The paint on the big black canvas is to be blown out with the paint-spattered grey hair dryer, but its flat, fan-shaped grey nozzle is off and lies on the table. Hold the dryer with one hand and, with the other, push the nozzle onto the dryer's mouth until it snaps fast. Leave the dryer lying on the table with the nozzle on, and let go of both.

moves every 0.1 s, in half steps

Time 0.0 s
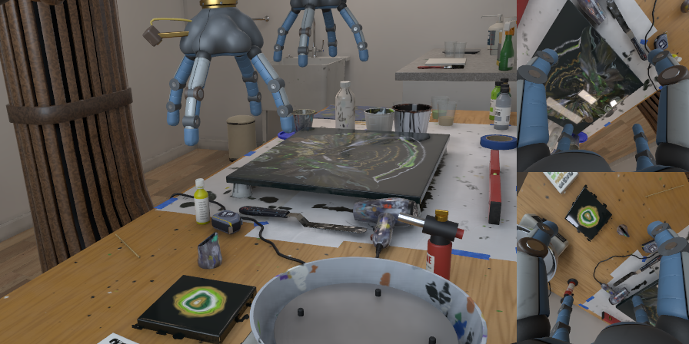C518 R483542458500600500544500590195t500390679i609500679m500609679r391500679e381477483 L534527563500600500456500410195t500610679i610500679m500390679r390500679e431464578

R498498504 L498498504i499500500m500501500r501500500
R497494505t500506500i494500500m500494500r506500500 L501498498500498500500t500494500i494500500m500506500r506500500
R493490510t500512500i489500500m500489500r511500500 L502498492499494497500t500488500i488500500m500512500r512500500
R489486517t500511500i489500500m500489500r511500500 L506496480499490493500t500489500i488500500m500512500r512500500
R483482523t500508500i489500500m500489500r511500500 L511494467498484490500t500492500i489500500m500511500r511500500
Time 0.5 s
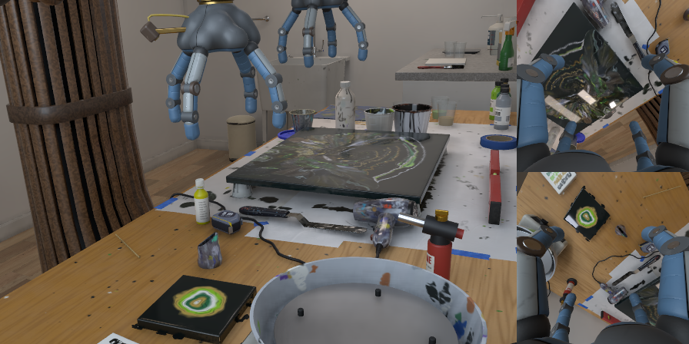C518 R482541459500600500544500590178t500401679i599500679m500599679r401500679e380478484 L535527561502600500460501408177t500599679i598500679m500402679r402500679e430464577

R479476527t500505500i489500500m500489500r511500500 L516494454498476487500t500494500i489500500m500511500r511500500
R476470532500498500500t500505500i489500500m500489500r511500500 L520494445499472486500t500495500i489500500m500511500r511500500
R473466538t500506500i489500500m500489500r511500500 L522494442498470483500t500494500i489500500m500511500r511500500
R470464543t500507500i489500500m500489500r511500500 L523494440498470483500t500493500i489500500m500511500r511500500
R470462543t500508500i489500500m500489500r511500500e479500500 L521494439498470483500t500492500i489500500m500511500r511500500
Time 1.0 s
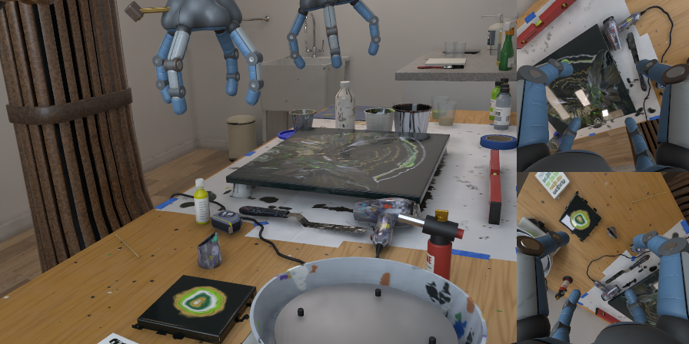C518 R474532469501600500543500590148t500412679i580500679m500580679r420500679e374481488 L543526544516599502489504401148t500587679i580500679m500420679r420500679e430458572

R472466540t500508500i489500500m500489500r511500500e475486482 L521492439496470482500t500491500i489500500m500511500r511500500
R474470532501498503500t500509500i489500500m500489500r511500500e478476470 L521494439497470480500t500491500i488500500m500512500r512500500
R479474527t500509500i489500500m500489500r511500500e482472466 L521494439499470481500t500491500i488500500m500512500r512500500
R483480523t500509500i488500500m500488500r512500500e486474467 L522494437498470483500t500491500i489500500m500511500r511500500
R489486517t500509500i488500500m500488500r512500500e491478475 L524494438496470482500t500491500i495500500m500505500r505500500
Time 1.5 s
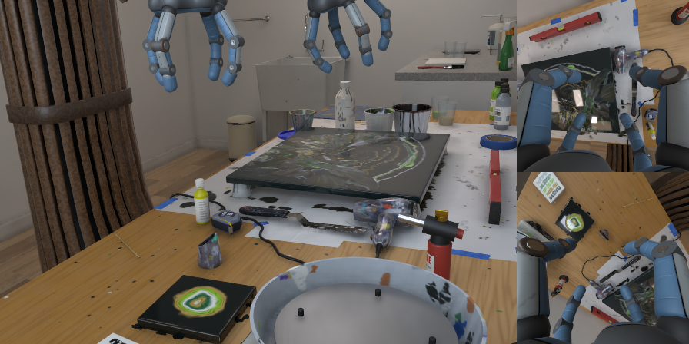C518 R468525476500600499542500591117t500427679i563500679m500563679r437500679e367477482 L550524526530595508519502402116t500573679i563500679m500437679r437500679e434452568

R494492511t500510500i488500500m500488500r512500500e496486482 L523494440496470482500t500489500i497500500m500503500r503500500
Rt500512500i487500500m500487500r513500500 L522492442498472483500t500499500
Rt500512500i494500500m500494500r506500500 L520494445497474485500t500491499i483500497m500517497r517500497
Rt500513500i495500500m500495500r505500500 L517494452496476486500t500497500i499500500m500501500r501500500
Rt500505499i498500499m500498499r502500499 L512496465497482489500t500495500
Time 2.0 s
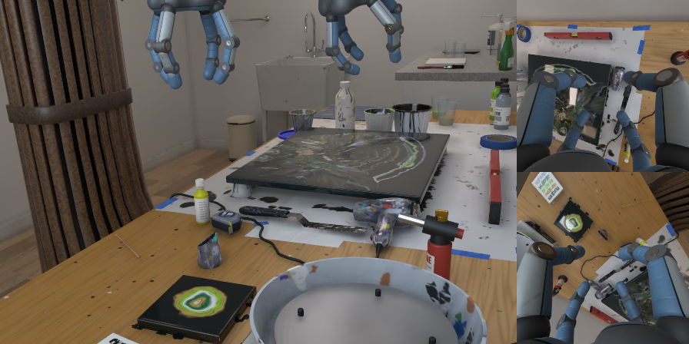C518 R468525477500600500542500591086t500445679i550500679m500550679r450500679e366475480 L556523511540590516544497410098t500563679i555500678m500445678r445500678e446445565

Rt500510497i483500495m500483495r517500495 L507496479498490492500
Rt500504500i499500500m500499500r501500500 L502496492498496495500
Rt500503501 Lt500499500
Rt500504500i498500500m500498500r502500500 L500498504500500500500
Rt500501500i503500500m500503500r497500500
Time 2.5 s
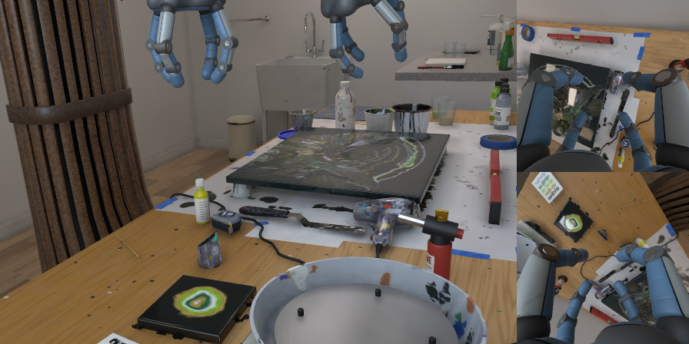C518 R468525477500600500542500591072t500452678i544500678m500544678r456500678e366475480 L557523508542589518547495412102t500561679i560500679m500440679r440500679e450443565

hold
R498498504
Ri502500501m500502501r498500501
hold
R497496505 L494496506
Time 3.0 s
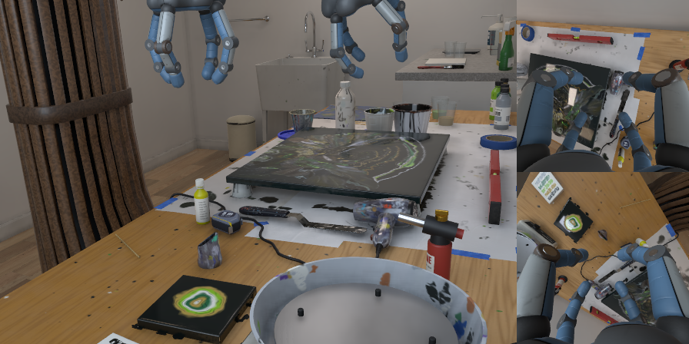C518 R468525477500600500542500591078t500451679i549500679m500549679r451500679e366475480 L558523508542589518547495412102t500561679i560500679m500440679r440500679e450443565

R496494507 L494496508
R497496505 L496496507
hold
hold
hold
R498502504 L498502504
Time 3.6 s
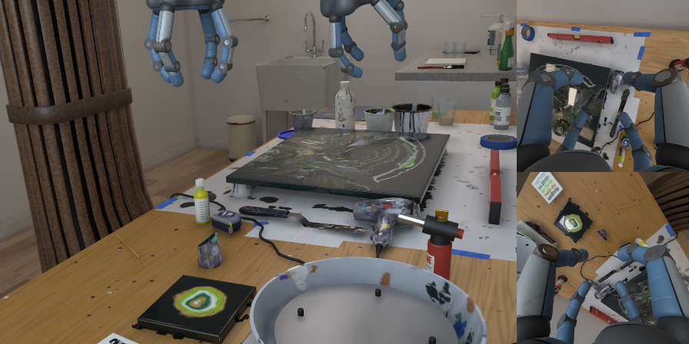C518 R468524477500600500542500591078t500451679i549500679m500549679r451500679e366475480 L557523509542589518547495412102t500561679i560500679m500440679r440500679e449443565

R498508504e503508499 L498508504e514500499
R498518504e504520497 L499516506e513512498
R501526503e505528496 L498526504e513524498
R501532503e504534497 L498534504e513532500
R498540504e503538499 L498540504e515534501
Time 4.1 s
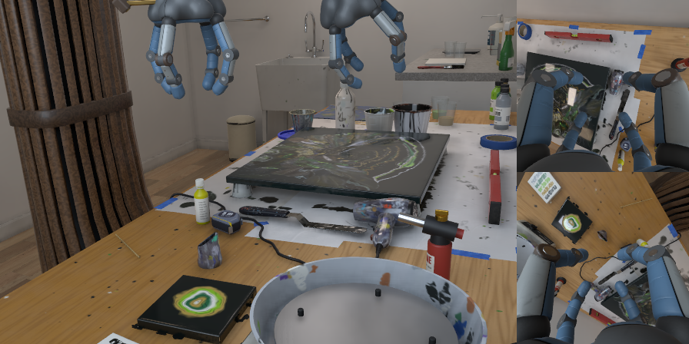C518 R468531477500600500542500591078t500451679i549500679m500549679r451500679e366481481 L557529508542589518547495412102t500561679i560500679m500440679r440500679e450449565

R498548504e499540502 L500548504e519536503
R498544504e501538498 L500542504e517536502
R498536504e504538497 L498536504e513536500
R498534504e504538497 L496534503e512534499
R498536504e504538497 L497536505e512534499
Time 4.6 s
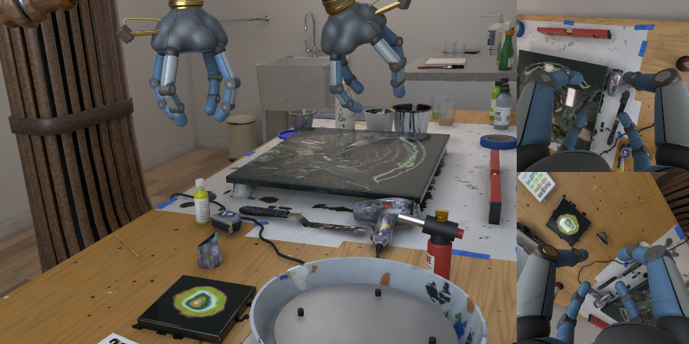C518 R468542477500600500542500591078t500451679i549500679m500549679r451500679e365492481 L557540508542589518547495412102t500561679i560500679m500440679r440500679e450460565

R499538502e504538497 L498538504e513534500
R501538503e504538497 L498536504e513536500
R500536504e504538497 L500534504e512534499
R498536504e503538499 L498538504e513534500
R499536502e501538498 L498536504e513534500
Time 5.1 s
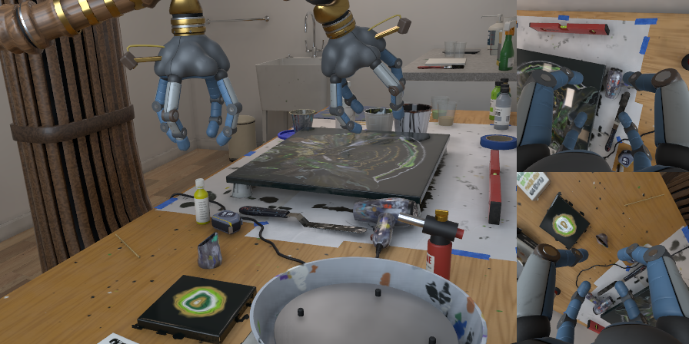C518 R468554477500600500542500591078t500451679i549500679m500549679r451500679e365503481 L557552508542589518547495412102t500561679i560500679m500440679r440500679e450471565

R499536502e502538496 L497534505e513534500
R498536504e502538496 L498534504e512534499
R498538504e503540499 L498538504e513536500
R499538502e503538499 L498538504e513536500
R499534502e502536496 L500536504e513534500
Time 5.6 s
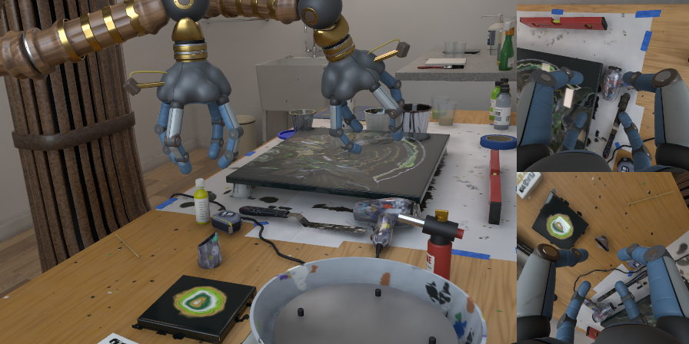C518 R468565477500600500542500591078t500451679i549500679m500549679r451500679e365514481 L557563509542589518547495412102t500561679i560500679m500440679r440500679e450482565

R500536504e502538496 L500536504e513534500
R500536504e504538497 L498536504e512536499
R498536504e504538497 L496536503e512536499
R499536502e501538498 L498536504e512536499
R499540502e503540499 L498538504e513536500
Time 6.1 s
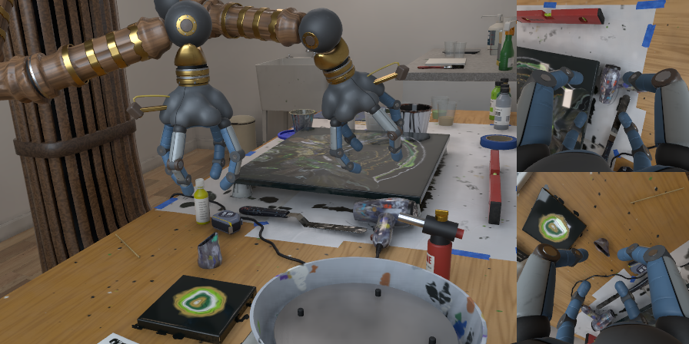C518 R468575477500600500542500591078t500451679i549500679m500549679r451500679e365525481 L557574508542589518547495412102t500561679i560500679m500440679r440500679e450493565

R499538502e503540499 L498536504e512536499
R498538504e501540498 L498538504e512536499
R498538504e502538496 L498538504e512536499
R499538502e504540497 L500538504e513536500
R499536502e504540497 L500536504e512536499
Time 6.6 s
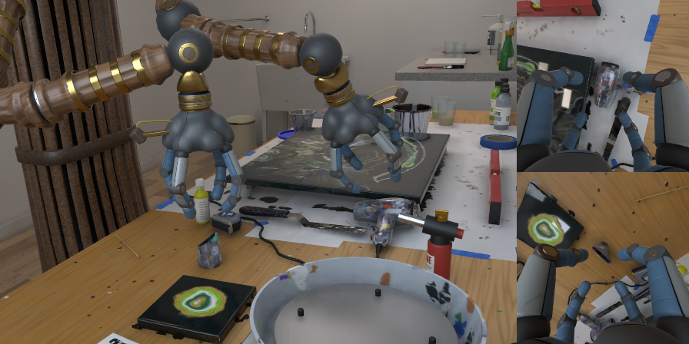C518 R467587477500600500542500591078t500451679i549500679m500549679r451500679e365536481 L557585509542589518547495412102t500561679i560500679m500440679r440500679e450504565

R501530503e505538496 L498530504e507536499
R501520503e505530496 L498520504e505528498
R498510504e502518496 L498510504e510514498
hold
hold
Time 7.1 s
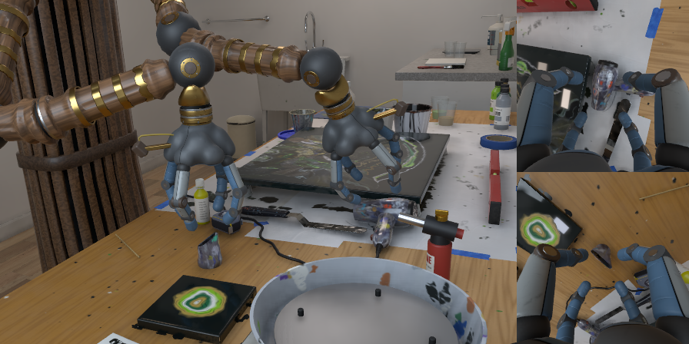C518 R468592477500600500542500591078t500451679i549500679m500549679r451500679e366543480 L557590509542589518547495412102t500561679i560500679m500440679r440500679e449511565

R499500502
hold
hold
R501506503e499494493 L503510504
R501514503e496488486 L508524506501502503500
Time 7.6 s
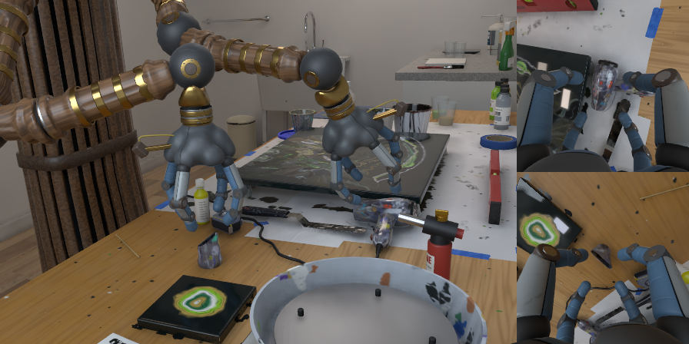C518 R468593477500600500542500591078t500451679i549500679m500549679r451500679e366542480 L557591509542589518547495412102t500561679i560500679m500440679r440500679e450510565

R499522502e494482481 L515540510503504504500
R499530502e495490488 L519548510
R500534500 L518548512500502500500
R501536503 L517540511
R499534502499500497500 L513530509497502501500
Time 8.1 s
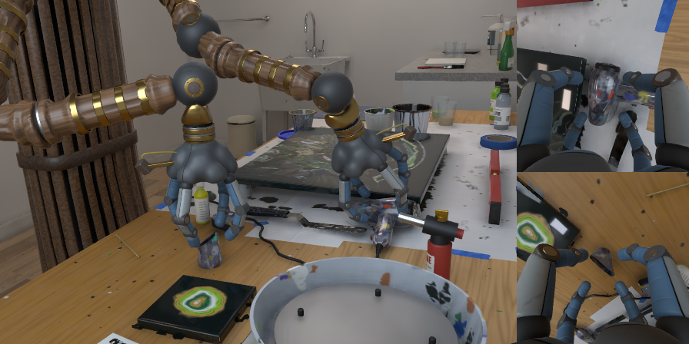C518 R468601477499600500542500591078t500451679i549500679m500549679r451500679e364541478 L562603511541589519545498411102t500561679i560500679m500440679r440500679e462511569

R499532502 L509524505496504503500
R499528502 L504518497491508504500
R499522502 L504514493485512508500
R499518502 L502512488484516509500
R499514502 L500510487482516508500m497503500
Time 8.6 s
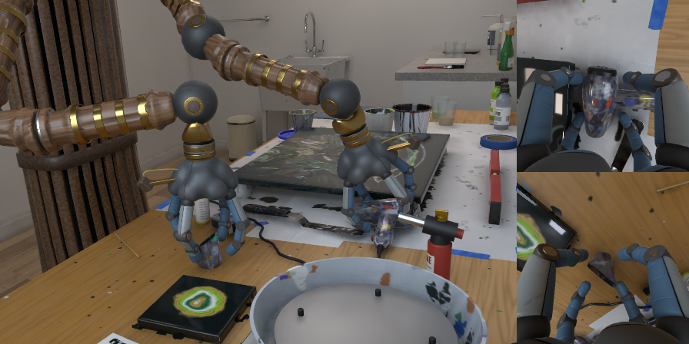C518 R468609477501600500542500591078t500451679i549500679m500549679r451500679e363543481 L564609509537592507537492407105t500561679i560500679m502436679r440500679e463513571

R499510502 L499506488485512508500
R499508502 L498502490489508503500m497505499
Lm497506499
hold
Lm498506500
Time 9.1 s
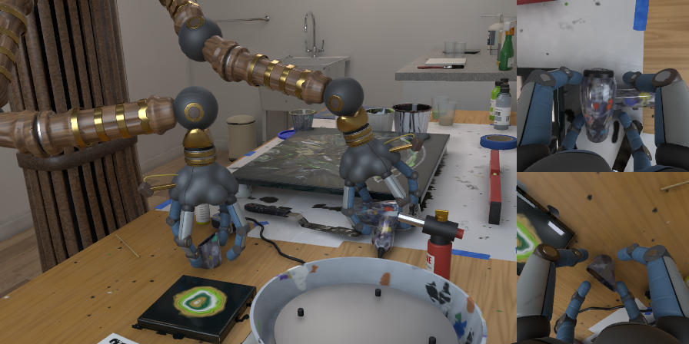C518 R468611477501600500542500591078t500451679i549500679m500549679r451500679e363543481 L564610506535594498531486406103t500561679i562500679m500438679r440500679e462514571

Lm498505500
hold
Lm499503499r498500500
R502498501
L498498504r498501500
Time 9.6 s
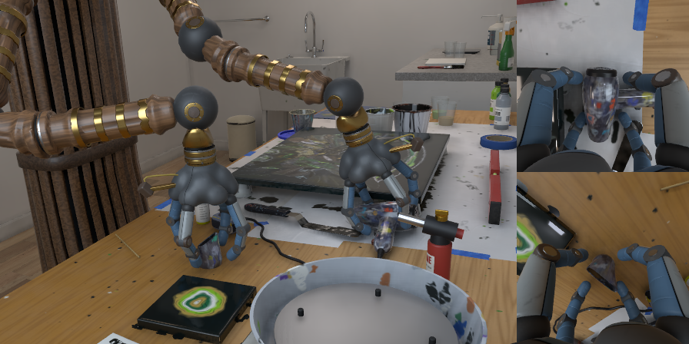C518 R468611477501600500542500591078t500451679i549500679m500549679r451500679e363543481 L564610506535594498531486406100t500561679i561500679m499441679r440500679e461514571

Lm500501500
Lr497501500
Lm501500500
hold
Rt500504500i495500500m500495500r505500500 L498500504t500495500i495500500r504500501
hold
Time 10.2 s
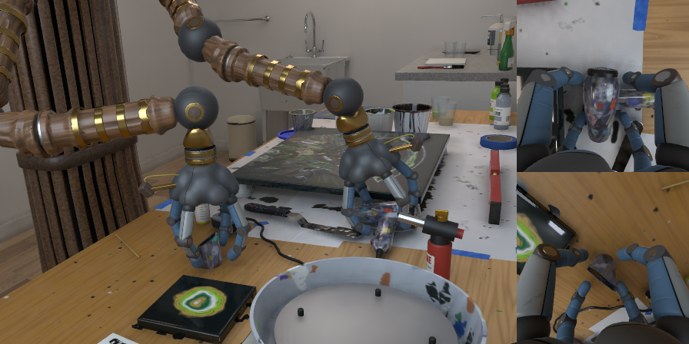C518 R468611477501600500542500591076t500452679i548500679m500548679r452500679e364543481 L564610506535594497531486406099t500560679i560500679m500441678r440501679e461514571

Rt500504500i494500500m500494500r506500500 Lt500494500i494500500r504499501
Rt500504500i494500500m500494500r506500500 L500500504500500500500t500494500i494500500m500499501r505499500
Rt500504500i494500500m500494500r506500500 Lt500494500i494500500r506499500
Rt500504501i494500500m500494500r506500500 Lt500494500i500500499r506500500
Rt500504501i494500500m500494500r506500500 Lt500499500r506500500
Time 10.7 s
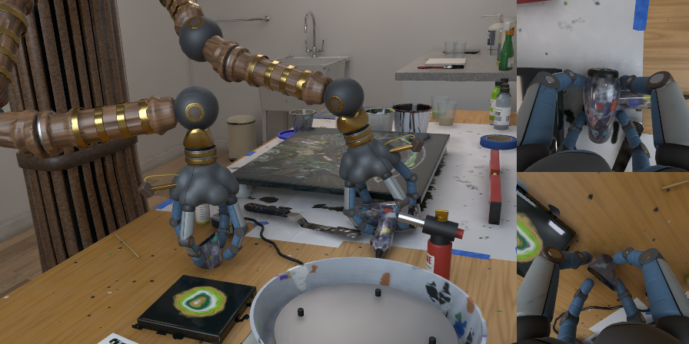C518 R468611477501600500542500591060t500459679i539500679m500539679r461500679e364543481 L564610506534594497531486406092t500551679i555500679m500440679r448500679e462514571

Rt500505500i494500500m500494500r506500500 Lr506500500
Rt500506500i494500500m500494500r506500500 Lr506500499
Rt500501499i494500499m500499499r506500499 Lr506500499
Ri494500500r506500500 Lr505500500
Ri495500500r505500500 Lr504500500
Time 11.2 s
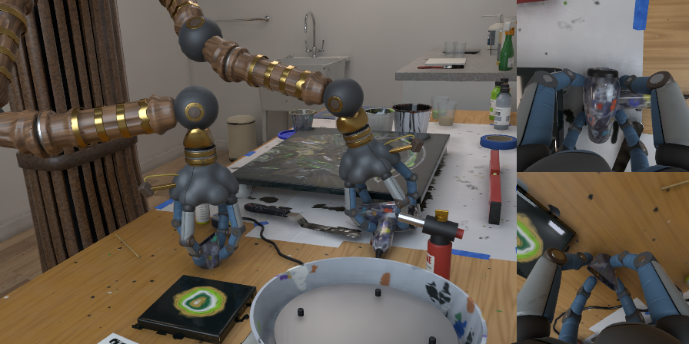C518 R468611477501600500542500591056t500461679i530500679m500537679r470500679e364543481 L564611506534594497531486406092t500552679i556500678m500440679r456500679e462514571

Ri495500500r505500500 Lt500492498i492500499m500510498r507500498
Ri500500499r506500500 Lt500478492i471500491m500531490r527500488
Ri501500499r506500500 Lt500466485i454501480m500547480r543500476
Ri498500499r501500499 Lt500463482i449502474m499549476r548500470
Rt500514494i478500489m500480491r518500489 Lt500465483i451505475m496544479r547498471
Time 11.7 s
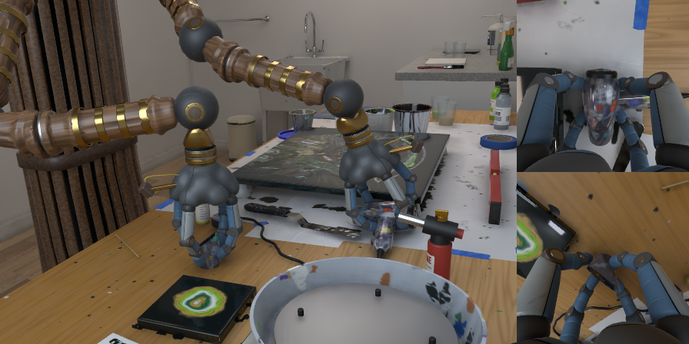C518 R468611477501600500542500591056t500461679i530500679m500537679r476500680e364543481 L564611506534594498531486406078t500547678i552497678m503449677r459502677e462514571

Rt500527487i460500476m500462479r535500476
Rt500536480i450500463m500451467r546500464 Li452507476m495543480r546497472
Ri452500464
Rt500534480m502453468 Li451508476
Rr545500464
Li451509476m494543480r546496472
L498496504
L498498504i451510476m493543480
Li451511476
L498498504
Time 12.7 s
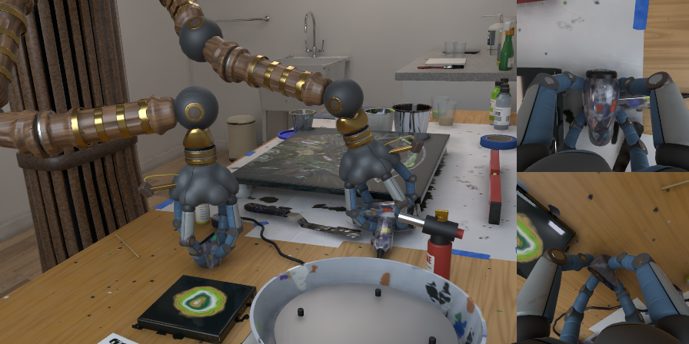C518 R468611477501600500542500591050t500464678i527500678m499534678r477500678e364543481 L564611506535594498531486406078t500547678i551496677m502450677r460502677e462514571

L498500504i452512475m492543480
hold
Li452513475r547495471
hold
hold
Li452514475m491542480r547494471
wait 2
Ri452499464m503453468
Lt500465483i452515475m490542481r547493471
hold
Li452516475m489541481r547493470
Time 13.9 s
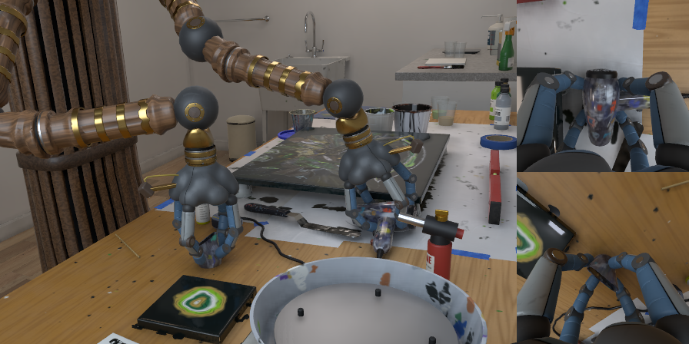C518 R468611477501600500542500591050t500464678i527500678m499534678r477500678e364543481 L564611506535594498531486406078t500547678i552497677m502450677r460502677e462514571

R499492502498500499500 L500496504
R498484504496500495500 L498488504
R498468504492500489500 L498472504i452517475r547492470
R499450506488500484500 L497450501
R497438510483500477500 L493434501499500502500t500464483i452518475m488541482r548492470e484474480
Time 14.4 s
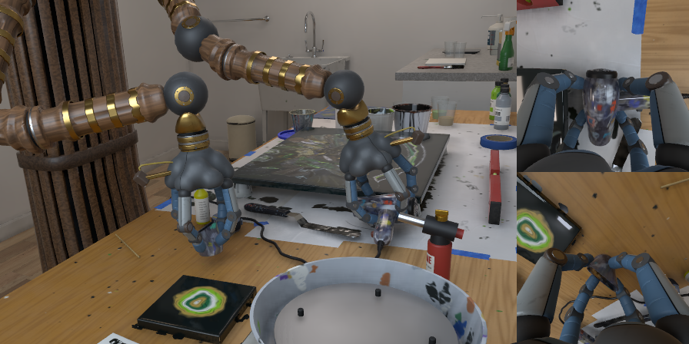C518 R469603477510599493542502591050t500464678i527500678m499534678r477500678e359543481 L564605506534594498531486406078t500547678i552497677m502450677r460502677e459513569

R498434512480500474500 L484426505502500505500e484468475
R501438514479500471500 L473426513505498512500e486468479
R504446518478500470500 L460434524508496518500t500465483i452519474m487541481e490468481
R506450519478500470500e452488506 L449442532512494524500e494466481
R505450521478500470500e456466476 L440448540513494530500i452520474r548491469e501464485
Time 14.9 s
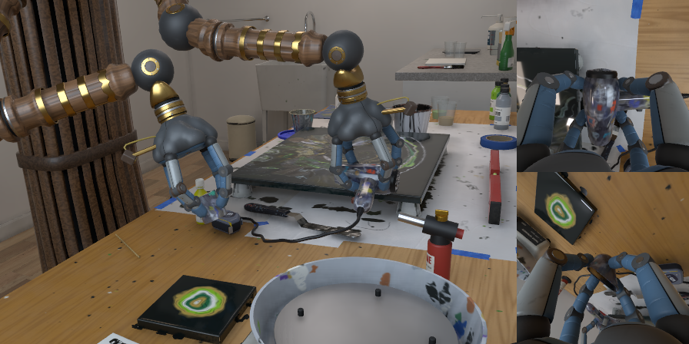C518 R470588480535590475544508590050t500464678i527500678m499534678r477500678e344542485 L555590510522597503534496406078t500547678i552497677m502450677r460502677e452506563

R507452524479500471500e466452461 L438452539513496530500e504466484
R513454532481500472500e481452458 L443456535513496527500i453521474m486540482e507468488
R521460545480500474500e508460455 L454466530511496522500e514474491
R532468563481500476500e535484469 L470476522508496515500e516482495
R543476577484500478500t500534479m504453467r544500465 L484484514506498510500e517488498
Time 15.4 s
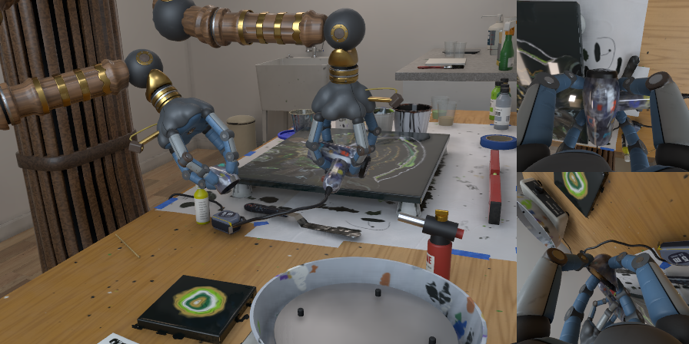C518 R477576492557570458547513587050t500464678i527500678m500534678r477500678e343532475 L541580518500599514537513408078t500547678i552498677m502450677r460502677e450500560

R549480590486500479500 Lt501466483i453522474m485540482r548490468e516492500
R551482595485500481500
R553482596485500481500 L498494504499500502500
R554482595485500481500 Li453522474m484539482
R553482596485500481500e568554564
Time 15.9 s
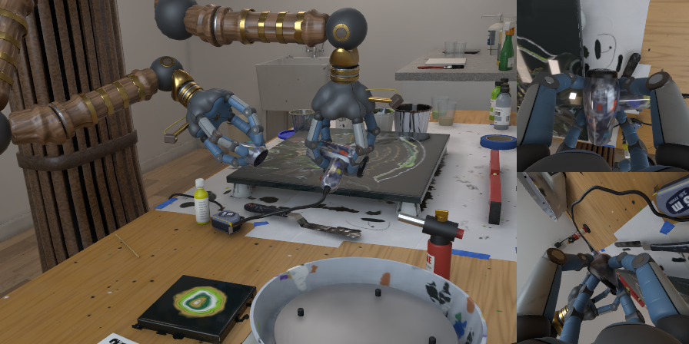C518 R492570517569553450550515585050t500464678i527500678m500534678r478501678e361548487 L540580519498599515537514408078t500547678i552498677m502450677r460502677e451499560

R552484594487500482500e563552570
R550484588487500482500e560546571
R552490573488500484500e549538565 Lm483539482
R552496551491500486500e538528557
R550502525494498490500e526518541
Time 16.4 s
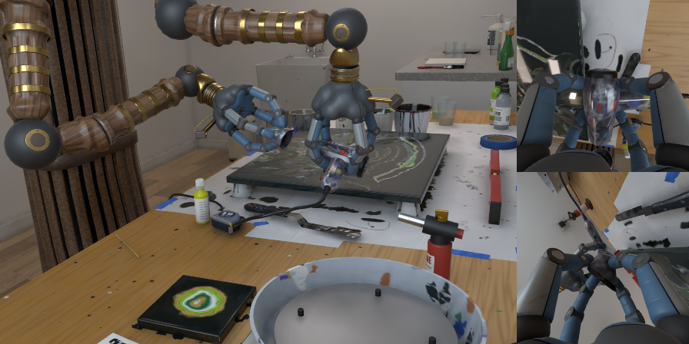C518 R507567536575538445553516583050t500464678i527500678m500534678r478501678e376560507 L540580519498599515537514408078t500547678i552498677m502450677r460502677e451499560

R545510501 Lm482539482r548489469
R534510491r544499466
R524506490
R511502492
hold
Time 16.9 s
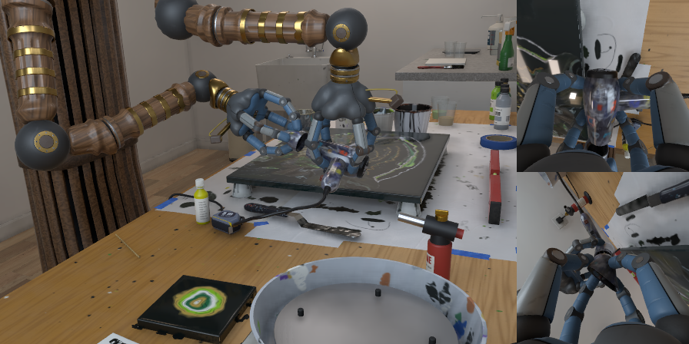C518 R514569534576537446552516584050t500464678i527500678m500534678r478500678e379562512 L540580519498599515537514408078t500547678i552498677m502450677r460502677e451499560

R499500502
Lt501465484m481539482
R499498502
Lt501465484m480539482r547488470
hold
R497498501
L501494503
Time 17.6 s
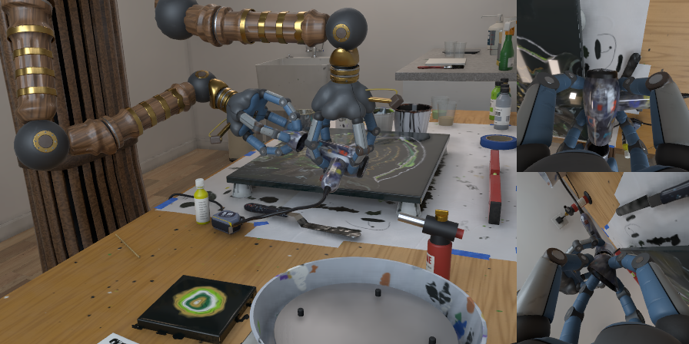C518 R514569534576537446552516584050t500464678i527500678m500534678r478500678e379561511 L540580519498599515537514408078t500547678i551498677m502450677r459502677e451499560

Ri452500465r543499467
hold
Lt501465484i454523475m480539482
hold
R506502501501500498500
R512506499503500495500
R514506499 Lt501465483m479539481r547487470
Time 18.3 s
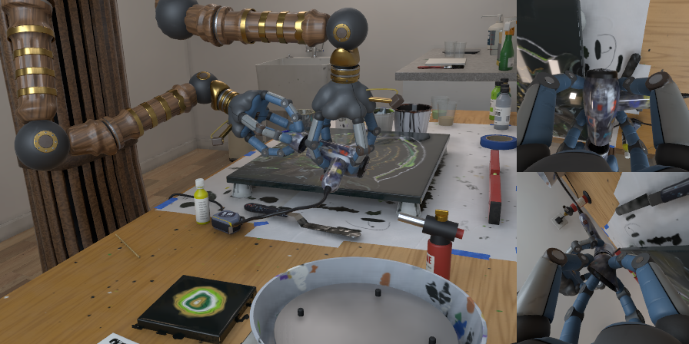C518 R516570534576536446552514584050t500464678i527500678m500534678r478500678e379562511 L541580519498599515537514408078t500547678i551498677m502450677r459502677e451499560

R514502496
R509502496
R504500497
R500500496
R497500494
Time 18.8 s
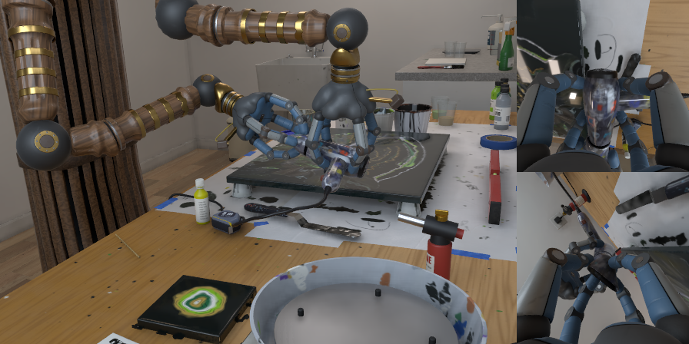C518 R518571532577536446552514584050t500464678i527500678m500534678r478500678e379562511 L541580519498599515537514408078t500547678i551498677m501450677r459502677e451499560

R498500492501496498500
R498500492502490496500
R496500491502486496500
R497500489503482495500e476474444
R500500491504480493500t501534479m503453467r542498468e474470443
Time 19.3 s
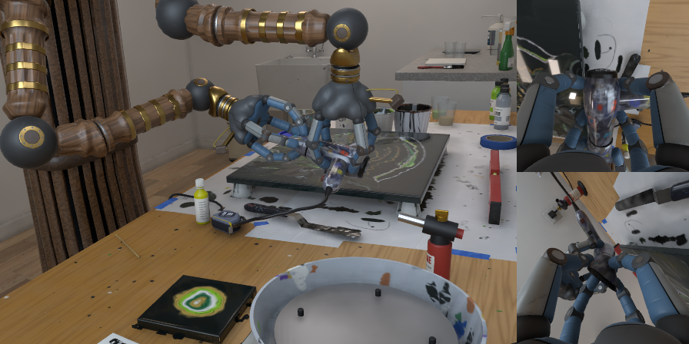C518 R518572530583534456544511589050t500464678i527500678m500534678r478501678e375557501 L541580518498599515537514408078t500548678i551498677m501450677r459502677e451499560

R501500494505480496500e480470448
R504500497
R506500501501496498500
R506500501 L495494504
R504500500
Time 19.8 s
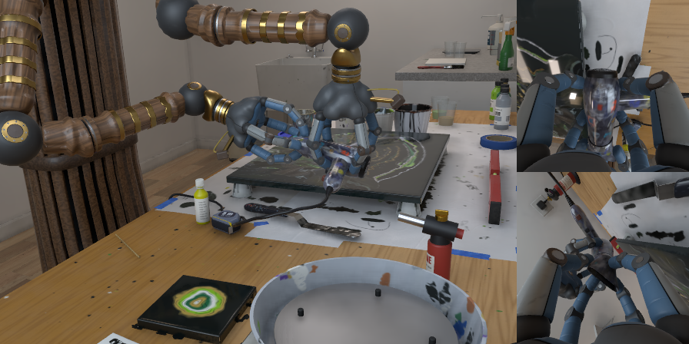C518 R518572529587533464535507593050t500464678i527500678m500534678r478500678e373553494 L541580519499599515537514408078t500548678i552498677m501450677r459502677e451499560

hold
hold
R508500498 Lt501465484m478539481r547485470
R511502497
R514504496
R514504494
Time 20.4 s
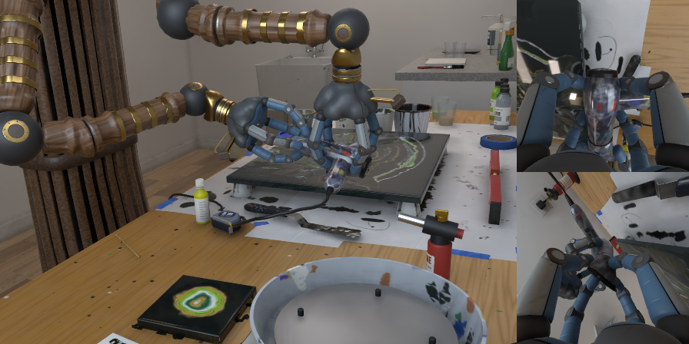C518 R519572529587533464535507593050t500464678i528500678m500534678r478500677e373553494 L542580519499599515537514408078t500548678i552499678m502451677r460502677e452499560

R515504492 Lt500464483i452501476m498544478r546498473
R516504491t500533480i451500464m500453468r545500464
hold
R512504495
hold
hold
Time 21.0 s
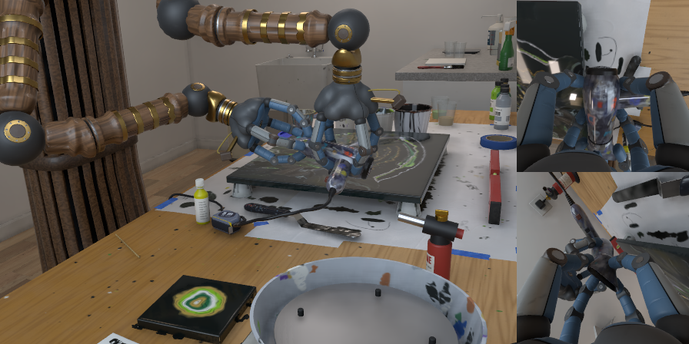C518 R520572529587533464535507593050t500464678i527500678m500534678r477500677e374553494 L542581519499599514537514408076t500549678i553499678m505453676r462505677e452499560

R515506492
R519508490
R522508489
R524508488
hold
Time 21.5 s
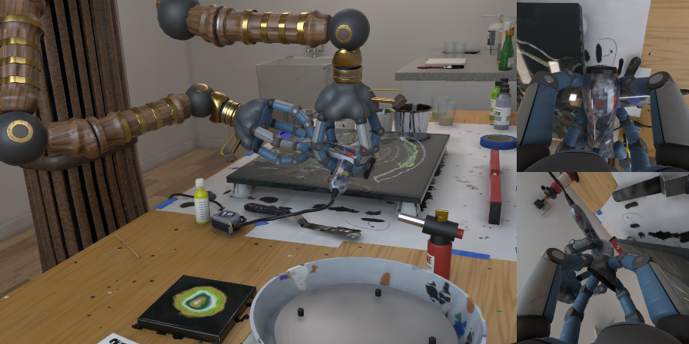C518 R522573528587533465535507593050t500464678i527500678m499534678r477500677e375553495 L543581519500599514537513408075t500549678i555500678m506454676r464507677e452500560

R514506491
L482490504500500504500
hold
hold
R510504494
R505502496
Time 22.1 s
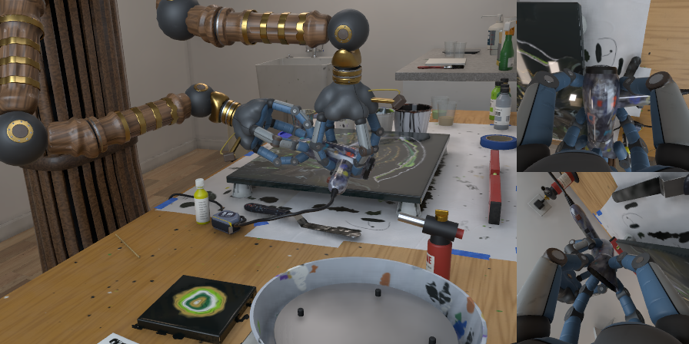C518 R522573528587534464535507593050t500464678i527500678m499534678r477500678e375553495 L542581519500599514537513408075t500549678i555500678m506454676r464507677e451500560

R502502496
R500500500
R499498502
R496498503
R494498503
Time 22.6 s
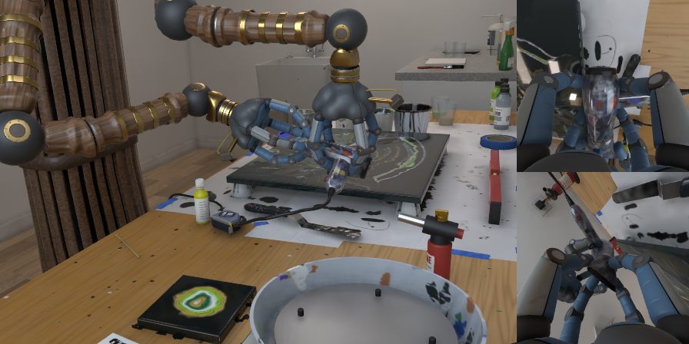C518 R520573528587534465535508593050t500464678i527500678m499534678r477500678e374553494 L541581519499599514536514408075t500548678i554498678m505453676r463506677e450500560

R493496505
hold
R497498505 Lt500466484i449504475m496543478r543495472
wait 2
Rt500518492i473500485m500474487r525500485
Rt500501500i499500500m500499500r501500500
Rt500499500i501500500m500501500r499500500
Rt500499499i501500500m500501500r498500500
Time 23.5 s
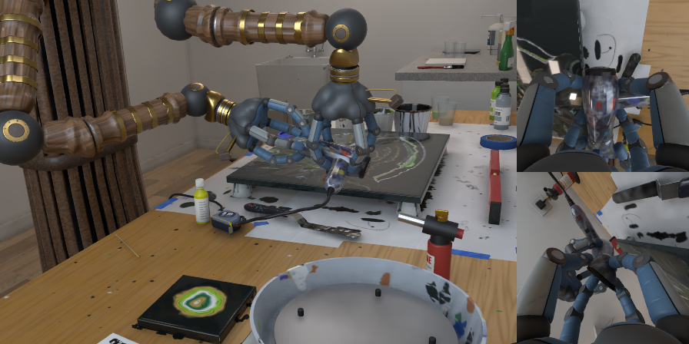C518 R520572529587533464535508593054t500462679i529500679m499536679r476500678e374553493 L541580519499599514536514408075t500547678i554497678m505452677r463505677e450500560

Rt500499499i501500499m500501499r498500499
Rt500499499i502500499m500502499r498500499
Rt500492500i514500500m501509500r486500500
Rt500484500i521500500m501514500r477500501
Rt500485501i518500501m501512501r478500502
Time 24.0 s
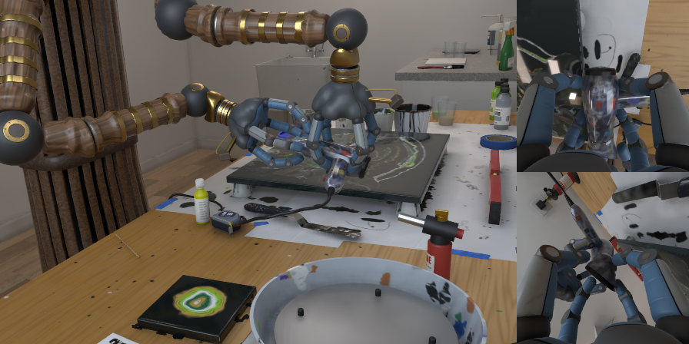C518 R520573529587533464535507593066t500456678i537500678m500541678r468500678e374553494 L541580519498599514537514408075t500547678i554497678m505452677r463505677e451500560

Rt500494501r486500501
Rt500502500
Rt500505500m500501500
Li449506475m497543477r543494472
hold
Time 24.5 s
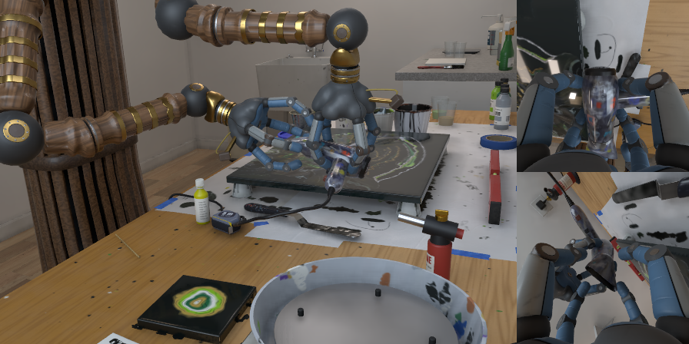C518 R520573529587533464535507593082t500449679i551500679m500551679r450500679e374553494 L541580519498599515537514408075t500547678i554497678m505452677r463505677e451499560

hold
R501498503
hold
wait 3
R494496503
R487494507
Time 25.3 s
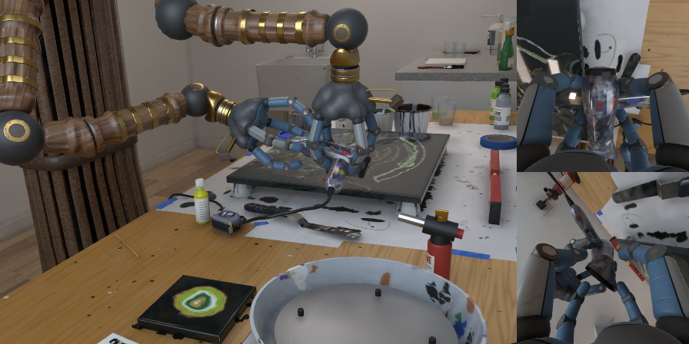C518 R520572529587533464535507593081t500450679i551500679m500551679r449500679e374553494 L541580519498599515537514408074t500547678i554497678m505453676r463505677e451499560

R487494507 Le507490499
R493496505 Le506476492
Le508466489
Le508464489
L499492502e510464490
